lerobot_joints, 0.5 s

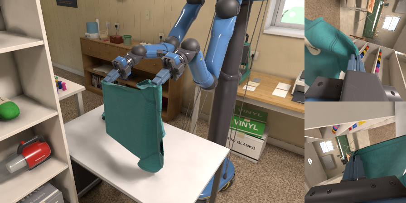R joints -44 45 57 -11 -37 -78, 676 320 401, 73 54 -41, -33 -25 -91, 4. L joints 42 12 128 5 -75 86, 500 565 484, 73 54 -41, 33 24 91, 3. Torso joints 836. Base. Camera 673 1328 823, -18 -86 -47, -98 19 2
{"right_j1.pos": -43.9, "right_j2.pos": 44.6, "right_j3.pos": 56.8, "right_j4.pos": -11.4, "right_j5.pos": -36.5, "right_j6.pos": -78.2, "right_grip.pos": 4, "left_j1.pos": 41.6, "left_j2.pos": 12.4, "left_j3.pos": 128.4, "left_j4.pos": 4.7, "left_j5.pos": -75.2, "left_j6.pos": 86.4, "left_grip.pos": 4, "t1.pos": 836.0, "forward.pos": 0.0, "left.pos": 0.0, "turn_left.pos": 0.0}

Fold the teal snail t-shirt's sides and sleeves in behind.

{"right_j1.pos": -43.6, "right_j2.pos": 50.4, "right_j3.pos": 44.6, "right_j4.pos": -4.0, "right_j5.pos": -27.1, "right_j6.pos": -86.0, "right_grip.pos": 0, "left_j1.pos": 41.7, "left_j2.pos": 10.3, "left_j3.pos": 129.6, "left_j4.pos": -0.1, "left_j5.pos": -71.5, "left_j6.pos": 90.0, "left_grip.pos": 0, "t1.pos": 836.0, "forward.pos": 0.0, "left.pos": 0.0, "turn_left.pos": 0.0}
